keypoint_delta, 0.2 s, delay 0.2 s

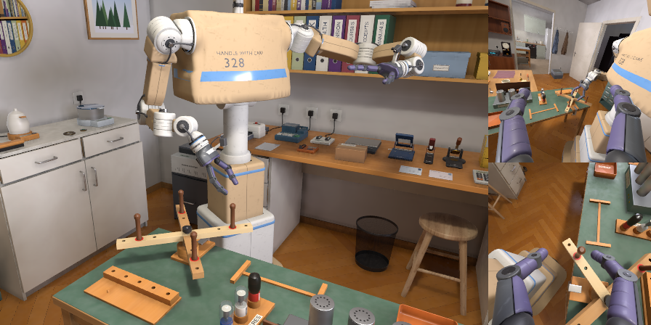R -41 448 1067, 60 77 -23, -35 -1 -94, 69, tips 0 -43 146, 0 42 146. L 416 110 1235, -84 7 -54, -54 -22 81, 126, tips 0 75 146, 0 -74 147. Base. Camera 666, 0 33 95, 100 -1 0

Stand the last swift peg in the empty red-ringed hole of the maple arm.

R513451525501499505499500496t500500500i500500500 L500500500500500499500500500
